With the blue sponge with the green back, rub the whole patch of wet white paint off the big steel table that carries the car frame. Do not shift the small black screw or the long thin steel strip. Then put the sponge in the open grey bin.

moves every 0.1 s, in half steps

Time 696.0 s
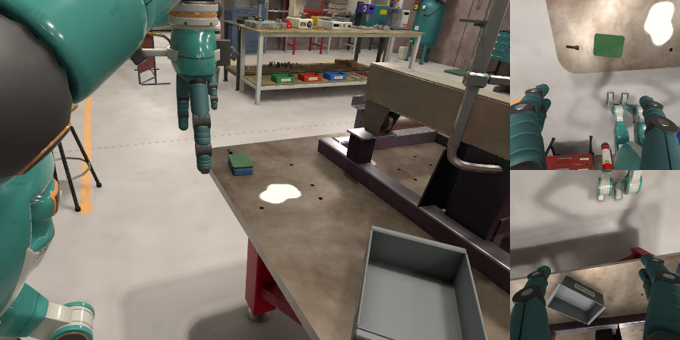C528 R480553363500600500474500597126t500425646i512574647m488574647e460520297 L470576499500600500526500403126t500575645i512426647m488426647e398531514

hold
R500506500e513518502 L500506500e504516505
R502520501e533554508 L500520500e511548512
R502538501499500502500e545584511 L502538501e516576516
R502550501e543590512 L502550501499500502500e518588517
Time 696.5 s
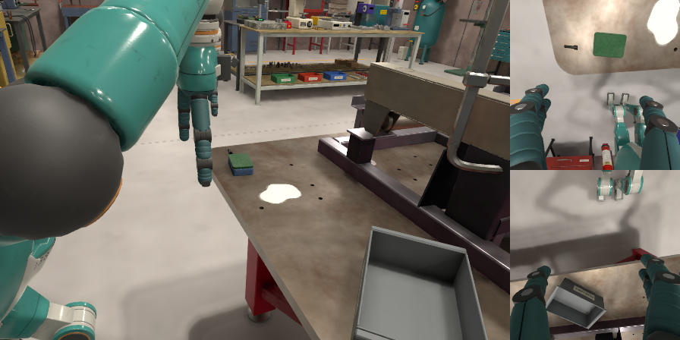C528 R480559363500600499474501597126t500425646i512574647m488574647e466530298 L470582499500600500526500403126t500575645i512426647m488426647e400541516

R503554499e528574505 L502554501e516588516
R500548500e513552499 L500548500e514576512
R498542499e507542497 L498542499e513568509
R498536499e506538499 L500536500e512564508
R500534500e506538499 L500536500e514566507
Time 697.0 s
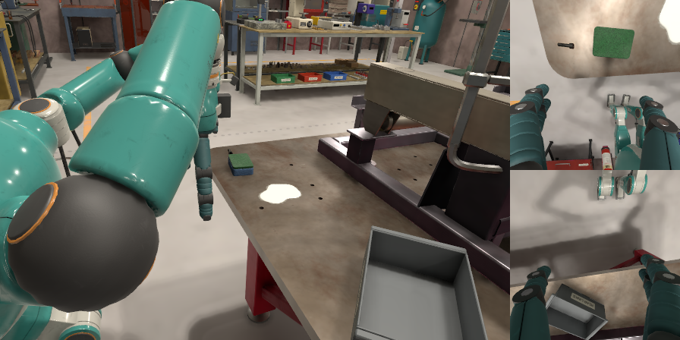C528 R480571363500600499474501597126t500425646i512574647m488574647e471546298 L470595499499600500526500403126t500575645i512426647m488426647e403562519

R497528501e504536501 L498528499e518566505
Re503522502 L498512499501500498500e515546503
Le507516500
hold
hold
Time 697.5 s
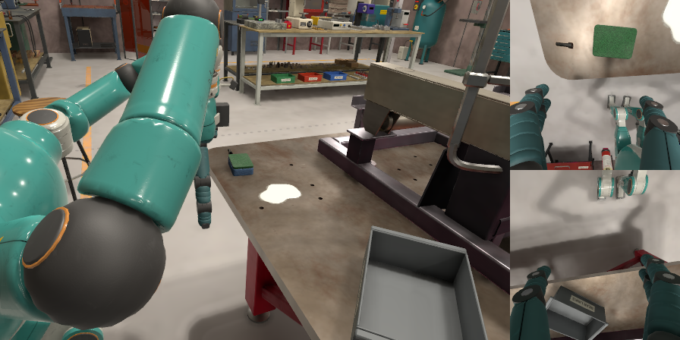C528 R480574363500600499474501597126t500425646i512574647m488574647e472551299 L470597499500600500526500403126t500575645i512426647m488426647e406571520

hold
hold
L500500500
hold
hold
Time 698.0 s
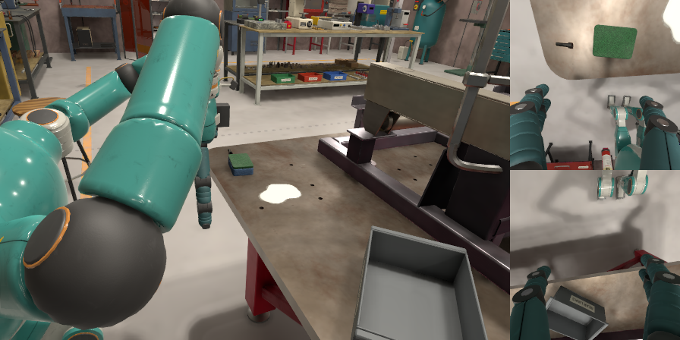C528 R480574363500600499474501597126t500425646i512574647m488574647e472551299 L470597499500600500526500403126t500575645i512426647m488426647e406571520

hold
hold
hold
R498498499 L500498500
Re492498497 Le501502498
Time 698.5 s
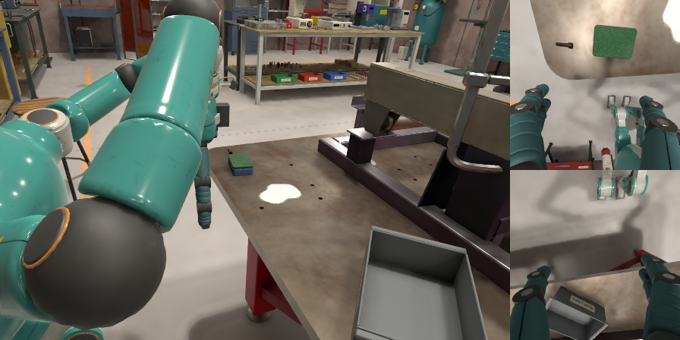C528 R480574363500600499474501597126t500425646i512574647m488574647e472551299 L470597499500600500526500403126t500575645i512426647m488426647e406571520

R500500500501500498500e489498498 Le501502498
Re490502500 Le501504498
Re491500503 L499500502e499502497
R500502500 L499502502
R500500500e497500501 L500500500e501500498
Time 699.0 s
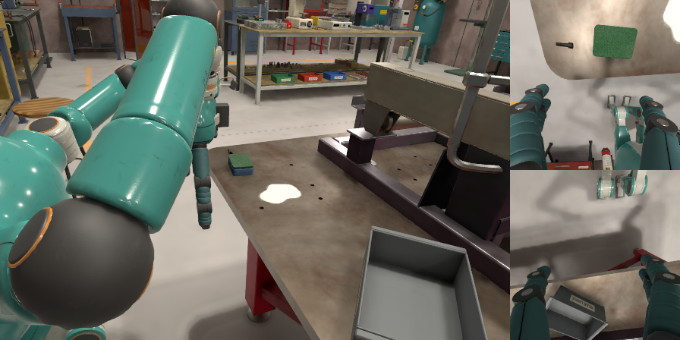C528 R480574363501600500474500597126t500425646i512574647m488574647e469551299 L470597499500600500526500403126t500575645i512426647m488426647e406572519

hold
hold
hold
hold
L504504501498510499500t500493500i500507500m500507500
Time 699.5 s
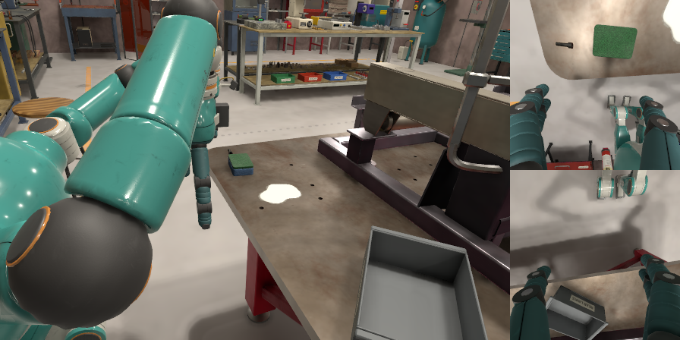C528 R480574363501600500474500597126t500425646i512574647m488574647e469551299 L470597499500600500525500403126t500575645i512426647m488426647e406572519

L509506501498520496500t500488500i500512500m500512500e496494499
L513508502498526496500t500489500i500512500m500512500e493494500
L515508503496532495500t500491500i500511500m500511500
L516510501497534493500t500493500i500510500m500510500
L516512501497534493500t500494500i500504500m500504500
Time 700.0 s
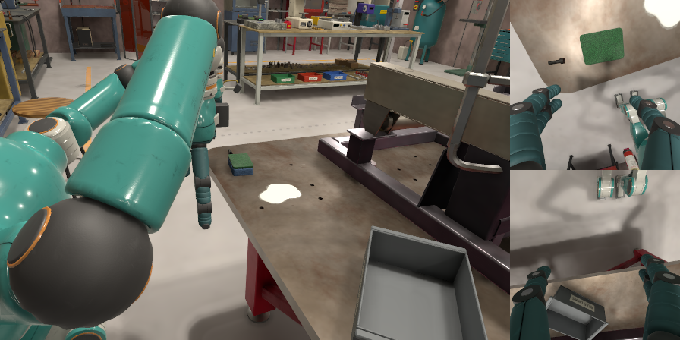C528 R480574363501600500474500597126t500425646i512574647m488574647e469551299 L474599500505600497497497400098t500559646i512444647m488444647e405572519

L516510501497532493500t500494500i500504500m500504500
L515510503496532495500t500501500i500503500m500503500
L515510503494534494500t500490501i500513500m500513500
L515510503494534494500t500498500i500501500m500501500
L515508503497532493500t500489500i500507500m500507500
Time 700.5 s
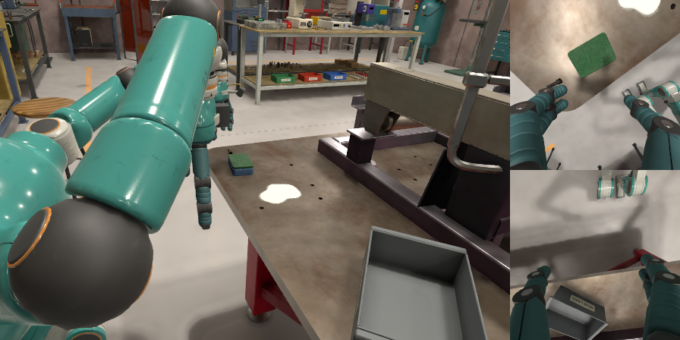C528 R480574363501600500474500597126t500425646i512574647m488574647e469551299 L478602500508599490465494406084t500552647i512451647m488451647e406574520

L516510501497532493500t500502499i500495500m500495500
L516512501497532493500t500503499
L517510504497534493500
L517510504496534495500
L516510501496532495500
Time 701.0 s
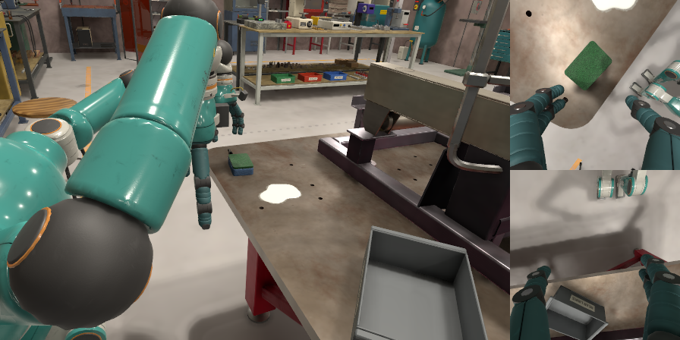C528 R480574363501600500474500597126t500425646i512574647m488574647e469551299 L483605501510598484438494422089t500554646i512448647m488448647e408576519

L516510501497532493500e507500497
L515510503497532493500
L515510503494534494500
L516512501494534494500
L518512502497534493500
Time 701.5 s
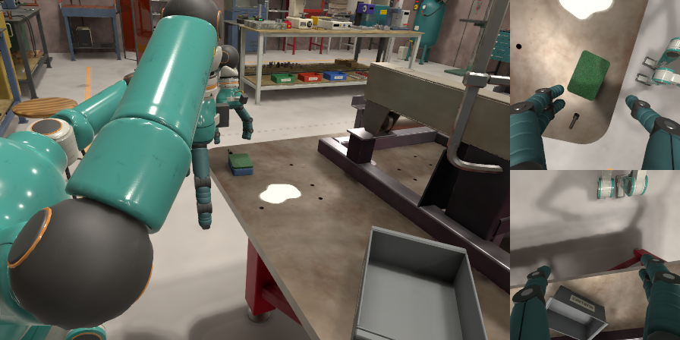C528 R480574363501600500474500597126t500425646i512574647m488574647e469551299 L487608501509597477416495446089t500554646i512448647m488447647e411577519

L515510503497532493500
L515510503497532493500
L516512501496532495500
L515510503498528496500
L513508502498524496500
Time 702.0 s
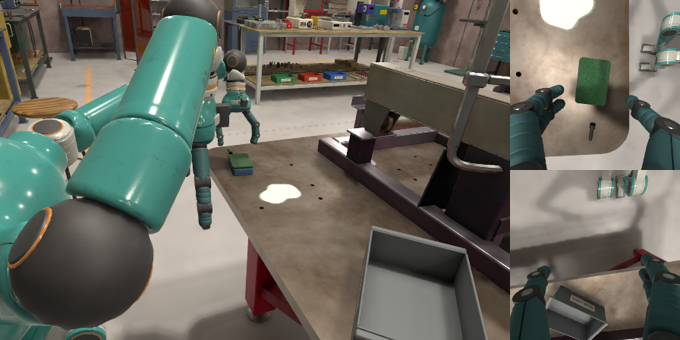C528 R480574363501600500474500597126t500425646i512574647m488574647e469551299 L491610502507596472404499472089t500554646i512447647m488447647e416580517

L506504502499514497500
hold
L500500500
hold
L501502498t500493500i500503500m500503500
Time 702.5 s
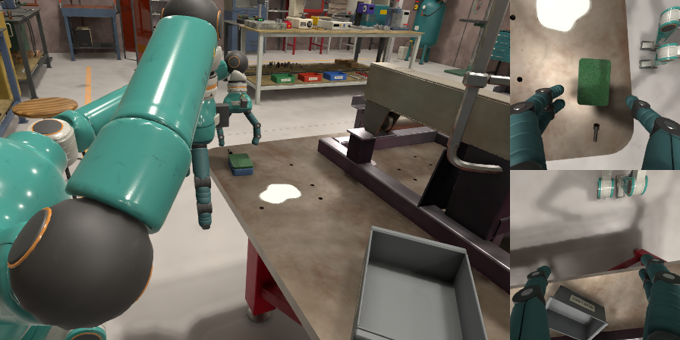C528 R480574363501600500474500597126t500425646i512574647m488574647e469551299 L492611502507596472403500476089t500554646i512448647m488448647e418580516

L501510496i500504500m500504500
L502520494
L504532491t500498500i500504500m500504500
L506544485t500496500i500505500m500505500
L505548482t500501500i500502500m500502500
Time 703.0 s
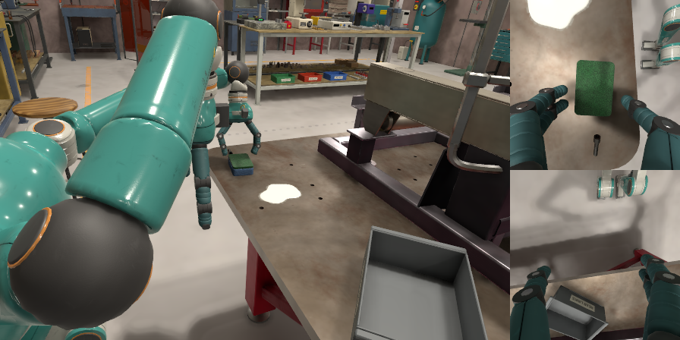C528 R480574363500600500474500597126t500425646i512574647m488574647e469551299 L493619499506596472403499476075t500546646i512454647m488454647e417583517

L504548483t500494500i500506500m500506500
L503538488t500482498i500515499m500515499
L503526492t500498500i500503500m500503500
L502512497t500507500i500495500m500495500
L501506498t500512501i500490500m500491500
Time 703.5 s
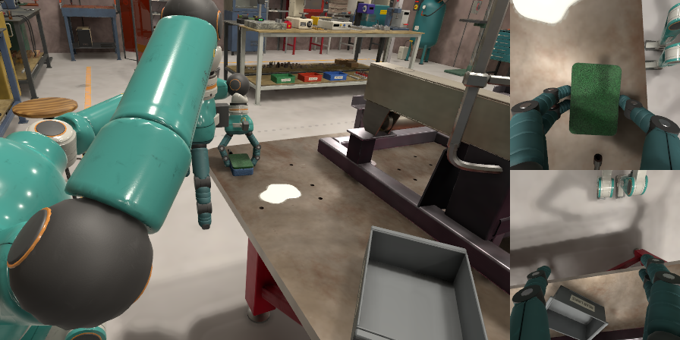C528 R480574363501600500474500597126t500425646i512574647m488574647e469551299 L494626496507596472403500476070t500544646i512457647m488457647e417586518

Lt500508500i500494500
Lt500496500i500505500m500504500
Lt500499500i500501500m500501500
Lt500490500i500507500m500507500
Lt500497500i500503500m500503500
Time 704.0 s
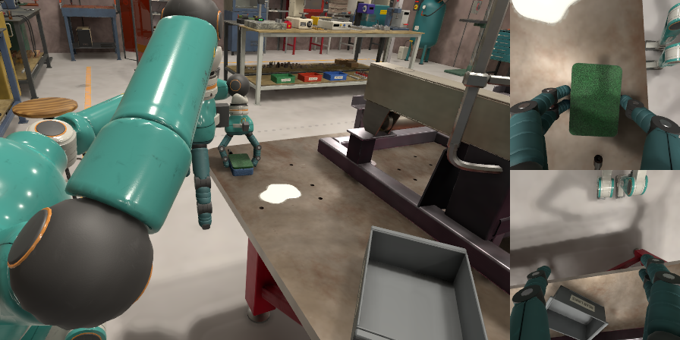C528 R480574363500600500474500597126t500425646i512574647m488574647e469551299 L494627496507596472403500476067t500543646i512458647m488458647e417586518

Lt500496500i500505500m500505500
Lt500496500i500505500m500505500
Lt500495500i500505500m500505500
Lm500505500
Lt500488498i500510499m500509499
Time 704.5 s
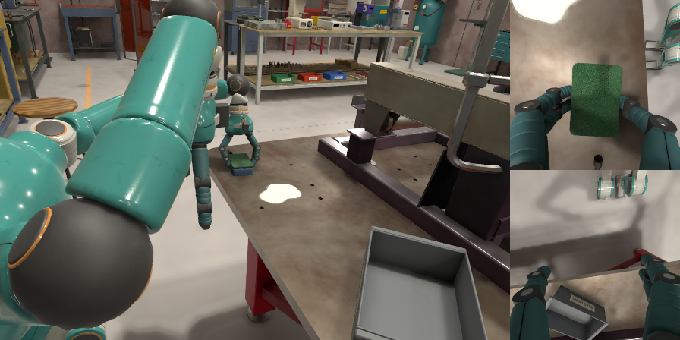C528 R480574363500600500474500597126t500425646i512574647m488574647e469551299 L494627496507596472403500476059t500539646i512463647m488463647e417586518

Lt500475494i500520496m500519496
Lt500468490i500525494m500524494
Lt500477493i500519495m500520495
Lt500487497i500512498m500513498
Lt500495500i500507500m500507500
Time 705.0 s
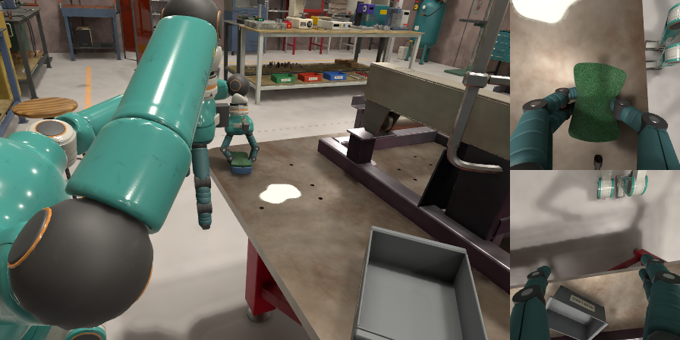C528 R480574363500600500474500597126t500425646i512574647m488574647e469551299 L494627496507596472403500476028t500522643i512476645m488476645e417586518

Lt500498501i500505500m500504500
Lt500498500i500504500m500503500
Lt500498500i500503500m500503500
Lt500498500m500502500
L501492498i500503500
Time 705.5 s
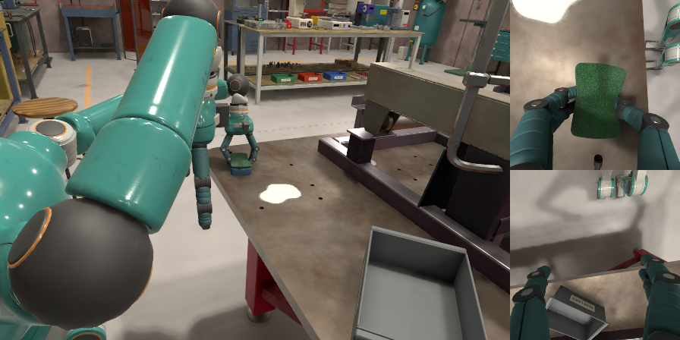C528 R480574363500600500474500597126t500425646i512574647m488574647e469551299 L494626496506596472403499476038t500529646i512473647m488473647e417586518

L502482497t500497499i500503499m500503499
L511468491500496500500i500503499m500503499e508480491
L521454483500492500500t500496499i500503499e520474485
L539456468500488500500e541482472
L556474453500486500500m500503499
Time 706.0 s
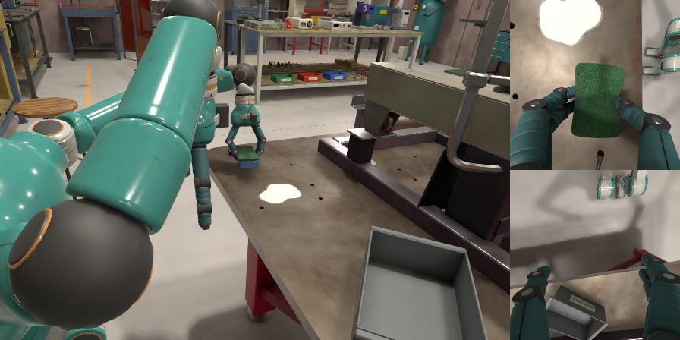C528 R480574363501600500474500597126t500425646i512574647m488574647e469551299 L500617491508596472405499469042t500531646i512472647m488472647e422582514

L570486443501484498500t500496499
L575496440500484500500i500504499
L577498436500484500500
L577500436501484498500m500504500
L572506440501484498500
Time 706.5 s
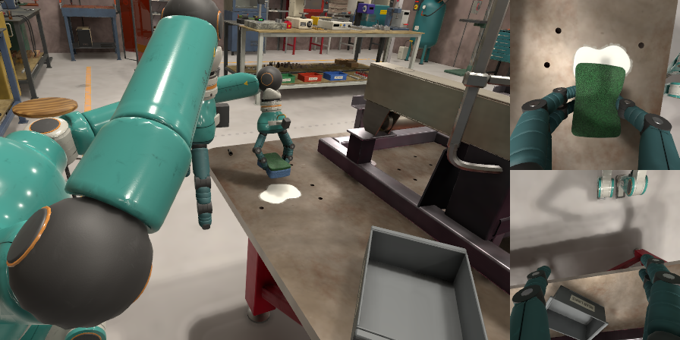C528 R480574363501600500474500597126t500425646i512574647m488574647e469551299 L521616474512596474410499456044t500532646i512471647m488470647e440581497

L562516448500486500500
L549518460499490497500
L531516475499492497500
L515508488
L506504494
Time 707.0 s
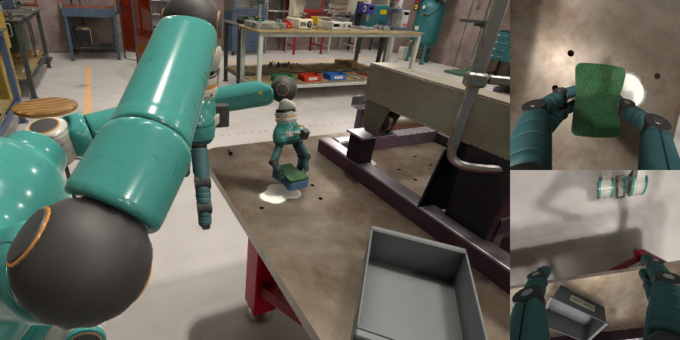C528 R480574363501600500474500597126t500425646i512574647m488574647e469551299 L530620466515596475414500449044t500532646i512471647m488470647e449581485

hold
hold
hold
L499508502
L499518502
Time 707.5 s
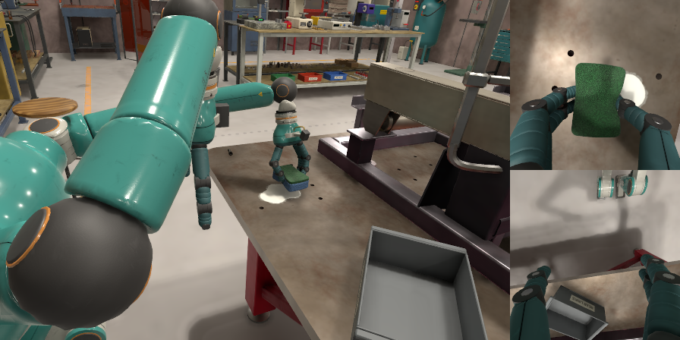C528 R480574363501600500474500597126t500425646i512574647m488574647e469551299 L530621466515596475414500449044t500532646i512471647m488470647e449582485

L498528503
L498534503
L498530503
L497522501
L496512499
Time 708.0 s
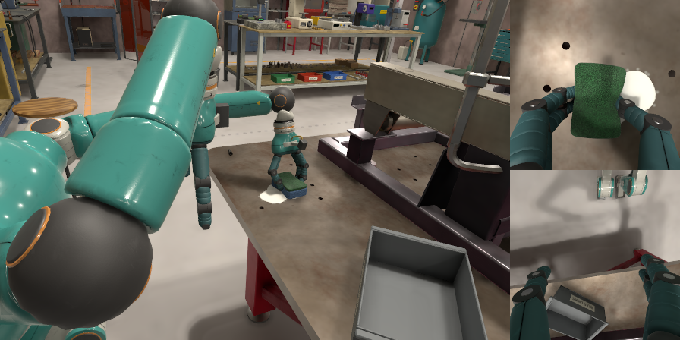C528 R480574363501600500474500597126t500425646i512574647m488574647e469551299 L530627466516595474414500449044t500532646i512471647m488470647e448586488

L496508499
L494508498
L492506497
L493494496
L493480496
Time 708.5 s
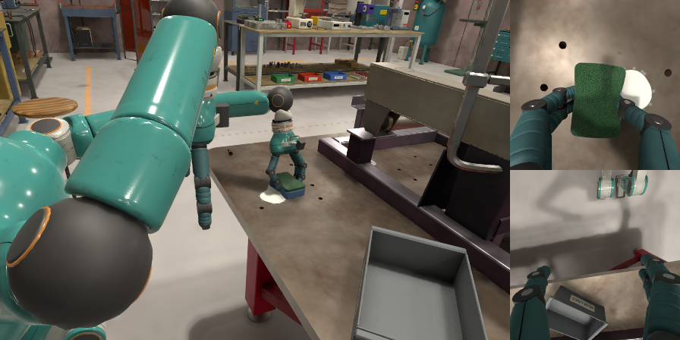C528 R480574363500600500474500597126t500425646i512574647m488574647e469551299 L528626466515596475414500449044t500532646i512471647m488470647e447586490

L483474489
L472480484
L468496483
L471514483
L483526489
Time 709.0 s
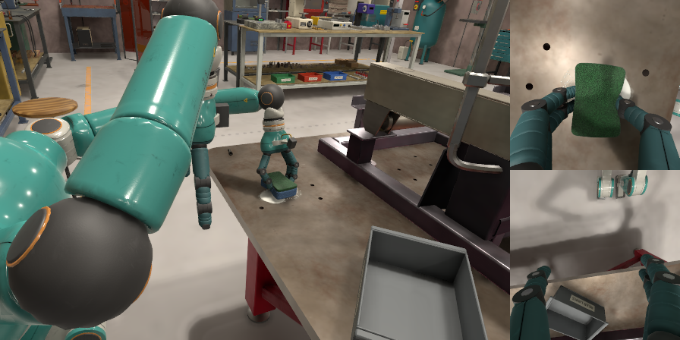C528 R480574363500600500474500597126t500425646i512574647m488574647e469551299 L521625462515596475414500449044t500532646i512471647m488470647e442585496

L493528496
L498518499
L497508498
L495508497501500503500
L493506496
